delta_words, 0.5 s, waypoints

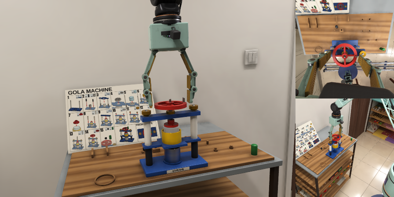R 68 137 733, 0 100 0, 100 0 7, 122. Base. Camera 1270, -1 18 98, 100 6 0

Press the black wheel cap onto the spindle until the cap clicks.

R up 22 away 1 close 40 B500500500
